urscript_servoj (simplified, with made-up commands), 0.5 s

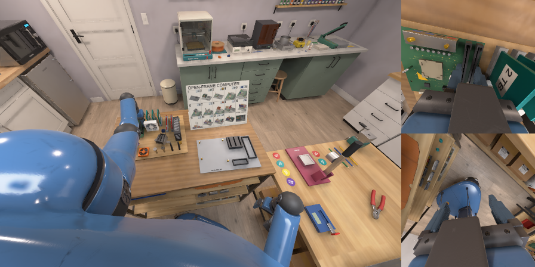R joints 6 -20 132 0 -112 9, 300 -239 846, 0 0 -100, -26 -97 0, 94. L joints 42 54 35 0 -89 -12, 548 637 885, 0 0 -100, 51 -86 0, 31. Torso joints 675. Base. Head 20 52. Camera 101 26 1594, 58 21 -79, 34 -94 0
right: servoj([0.1047, -0.3432, 2.2959, -0.0032, -1.9527, 0.1591])
right: rq_move(0)
left: servoj([0.7326, 0.9354, 0.6099, -0.0004, -1.5458, -0.2032])
left: rq_move(172)
set_torso([0.675])
set_base([0.000, 0.000, 0.0000])
set_head([0.3488, 0.9087])

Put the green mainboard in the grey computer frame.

right: servoj([0.1063, -0.3443, 2.2989, -0.0028, -1.9544, 0.1576])
left: servoj([0.7310, 0.9297, 0.6312, -0.0002, -1.5608, -0.2016])
left: rq_move(255)
set_base([0.000, 0.000, 0.0002])
set_head([0.3466, 0.9089])
